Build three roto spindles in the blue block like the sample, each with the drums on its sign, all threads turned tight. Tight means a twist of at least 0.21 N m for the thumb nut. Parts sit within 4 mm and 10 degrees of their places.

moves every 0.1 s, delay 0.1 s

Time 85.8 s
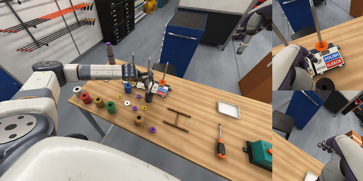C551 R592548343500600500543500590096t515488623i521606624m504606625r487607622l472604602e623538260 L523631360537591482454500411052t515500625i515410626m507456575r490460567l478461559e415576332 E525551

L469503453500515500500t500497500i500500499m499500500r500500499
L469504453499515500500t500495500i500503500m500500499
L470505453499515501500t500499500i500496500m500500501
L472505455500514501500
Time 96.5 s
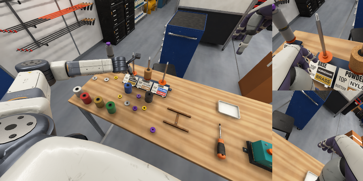C551 R592548343500600500543500590096t515488623i521606624m504606625r487607622l472604602e623538260 L492626386539591514533500406049t515497624i515410625m506457574r490460566l478461560e407572328 E525551

L453506468
L453506469499502500500
L453506469
L452506469
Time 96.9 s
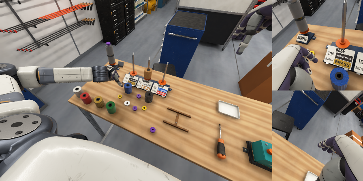C551 R592548343500600500543500590096t515488623i521606624m504606625r487607622l472604602e623538260 L472628373539591513531500405049t515497624i515410625m506457574r490460566l478461560e388565314 E525551

L453505469500501501500
L452506469
L452506468500501500500e480466457
L453506469
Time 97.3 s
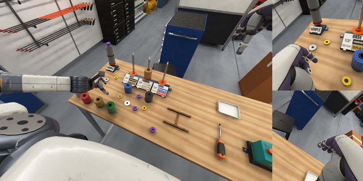C551 R592548343500600500543500590096t515488623i521606624m504606625r487607622l472604602e623538260 L451631359538592513530501405049t515497624i515410625m506457574r490460566l478461560e376552296 E525551

L457506472500501500500
L464507475499501500500
L476507483
L489507493
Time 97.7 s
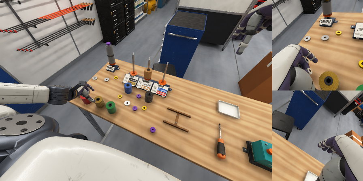C551 R592548343500600500543500590096t515488623i521606624m504606625r487607622l472604602e623538260 L435633348539591512529500404049t515497624i515410625m506457574r490460566l478461560e371539280 E525551

L498505499
hold
hold
L500500500
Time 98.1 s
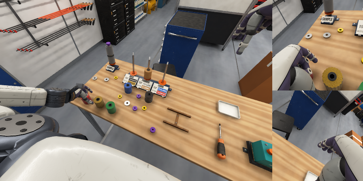C551 R592548343500600500543500590096t515488623i521606624m504606625r487607622l472604602e623538259 L433635347539591512529500404049t515497624i515410625m506457574r490460566l478461560e371539278 E525551

hold
L503505501
L509513502500498500500
L513520503500496500500
